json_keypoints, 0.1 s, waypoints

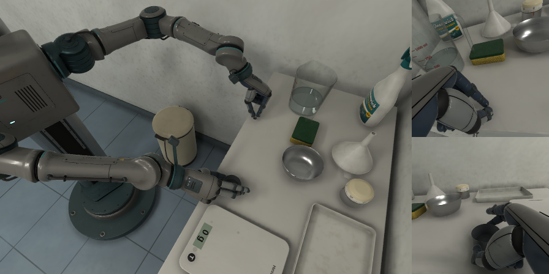R 646 337 19, 3 74 -68, 97 14 19, 60, tips 14 42 119, 24 125 108, 5 108 122, -8 26 68, -18 29 65. L 541 572 33, 17 -24 -96, -66 -75 7, 0, tips 21 -40 122, 21 -56 121, 5 -29 74, -8 -27 68, -18 -29 64. Camera 852 123 626, -47 35 -81, 64 77 -4
{"right": {"points": [642.5, 248.2, 100.0, 607.3, 331.1, 11.1, 685.1, 342.0, 26.5], "thumb": [14.1, 41.5, 118.5], "index": [23.9, 124.8, 107.6], "middle": [4.7, 108.4, 122.4], "ring": [-7.5, 26.4, 67.7], "little": [-18.1, 28.6, 64.8]}, "left": {"points": [520.0, 600.5, 147.3, 534.1, 564.4, 33.3, 547.3, 579.4, 31.9], "thumb": [20.7, -40.5, 121.7], "index": [21.4, -55.8, 121.4], "middle": [5.4, -28.6, 74.0], "ring": [-7.6, -26.5, 68.0], "little": [-18.5, -28.7, 64.3]}}

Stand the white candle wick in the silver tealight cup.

{"right": {"points": [641.7, 248.3, 100.2, 608.1, 330.6, 10.6, 684.2, 341.3, 26.1], "thumb": [14.4, 42.0, 118.7], "index": [24.0, 124.1, 107.7], "middle": [3.9, 107.0, 122.2], "ring": [-8.8, 26.5, 68.6], "little": [-17.0, 28.9, 64.8]}, "left": {"points": [532.1, 578.4, 169.3, 546.1, 542.3, 55.2, 559.3, 557.3, 53.9], "thumb": [21.7, -42.0, 121.7], "index": [20.4, -53.0, 120.4], "middle": [5.4, -28.6, 73.9], "ring": [-8.1, -26.5, 68.3], "little": [-17.2, -29.0, 64.0]}}
